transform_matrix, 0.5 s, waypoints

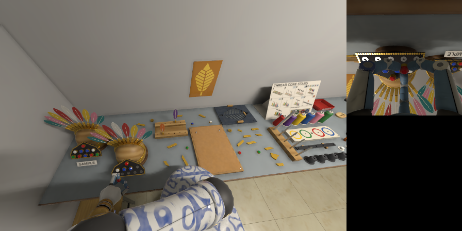R 213 415 914, 79 0 -61, 31 86 40, 16, tips 0 -16 131, 15 8 131, -13 7 131. Base. Camera 18 143 1609, 67 -7 -74, -11 -99 0
matrix: -0.529 0.309 0.790 0.213 0.505 0.863 0.001 0.415 -0.682 0.400 -0.613 0.914; gripper: 0.016; thumb: 0.000 -0.016 0.131; index: 0.015 0.008 0.131; middle: -0.013 0.007 0.131
base: 0.000 0.000 0.000

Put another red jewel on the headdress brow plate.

matrix: -0.533 0.302 0.791 0.221 0.500 0.866 0.007 0.414 -0.683 0.399 -0.612 0.908; gripper: 0.001; thumb: 0.000 -0.012 0.129; index: 0.007 0.004 0.127; middle: -0.006 0.003 0.127
